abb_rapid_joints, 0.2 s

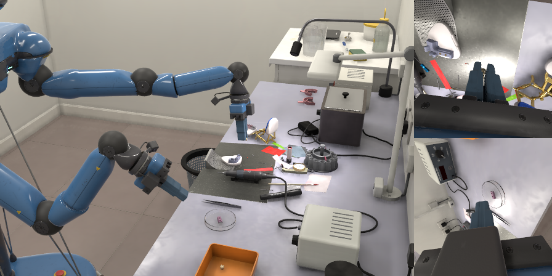R joints -12 40 105 0 -94 90, 715 -81 914, 76 17 -63, -61 -13 -78, 0. L joints 19 82 19 11 -97 -21, 756 404 860, 13 -16 -98, 7 99 -15, 8. Torso joints 403. Camera 1117 -1087 1625, -28 85 -45, 95 31 -1
T_ROB_R: MoveAbsJ [-11.8,40.4,104.9,0.3,-94.0,89.7], vmax, fine, tool0;
T_ROB_R: g_MoveTo 0.0;
T_ROB_L: MoveAbsJ [19.1,82.0,19.4,11.2,-96.8,-20.8], vmax, fine, tool0;
T_ROB_L: g_MoveTo 8.5;
Set_torso [402.7];

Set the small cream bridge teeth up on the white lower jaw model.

T_ROB_R: g_MoveTo 1.2;
T_ROB_L: MoveAbsJ [18.2,81.5,20.7,10.4,-98.1,-28.5], vmax, fine, tool0;
T_ROB_L: g_MoveTo 6.1;
